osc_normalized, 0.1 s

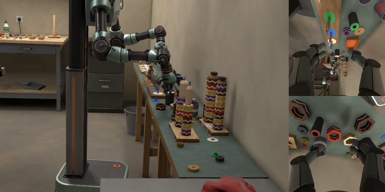R 494 -364 107, 30 28 -91, -61 79 4, 70, tips 0 -44 145, 12 43 146, -12 43 147. L 416 203 195, 7 -57 -82, 99 12 0, 55, tips 0 37 145, 12 -35 146, -12 -35 146. Base. Camera 411 -2380 594, -4 97 -24, 100 5 5

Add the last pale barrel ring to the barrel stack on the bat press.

[0.016, 0.132, -0.071, -0.011, -0.003, 0.050, -0.12, 0.000, 0.000, 0.000, 0.000, 0.000, 0.000, 0.000, 0.000, 0.000, 0.000, 0.000, 0.000, 0.000, 0.000, 0.000, 0.12, 0.000, 0.000, 0.000, 0.000, 0.000, 0.000, 0.000, 0.000, 0.000, 0.000, 0.000, 0.000]
